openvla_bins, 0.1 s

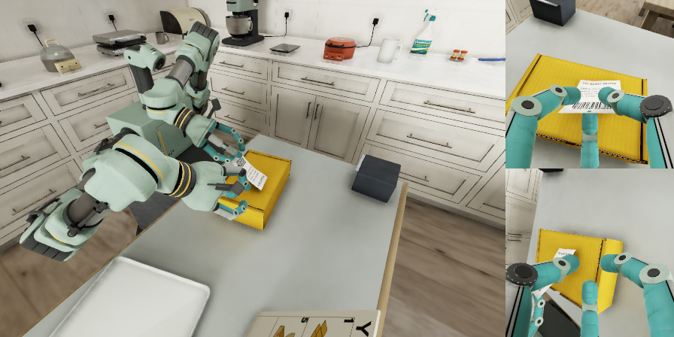R -29 58 504, 57 25 78, -54 83 14, 26, tips 0 -21 147, 18 10 147, -18 10 147. L -44 -44 643, 82 54 18, 10 18 -98, 22, tips 0 19 147, 17 -10 147, -17 -10 147. Base. Camera 555, -1 -76 -64

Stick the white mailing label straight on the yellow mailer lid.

128 128 128 128 128 128 47 128 128 128 128 128 128 128 128 128 128 128 128 128 128 128 40 128 128 128 128 128 128 128 128 128 128 128 128
